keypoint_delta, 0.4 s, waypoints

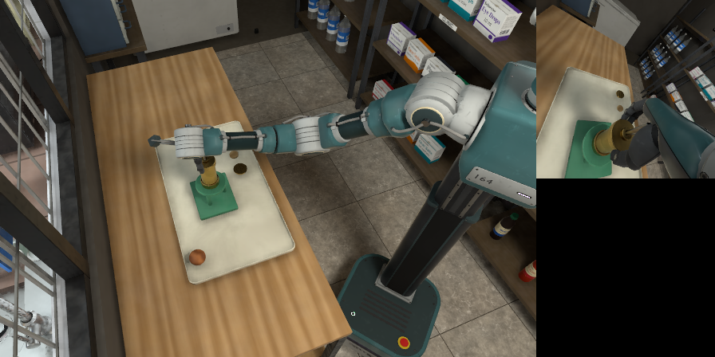R -198 875 714, 0 100 0, 13 0 99, 55, tips 16 11 125, 24 81 126, 6 82 125, -10 42 56, -22 42 51. Base. Camera 1861, -1 81 59, 100 1 0

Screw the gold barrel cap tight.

R501500500535499490463500507t499495500i500506500m500506500r500498506l501498505 B500500500
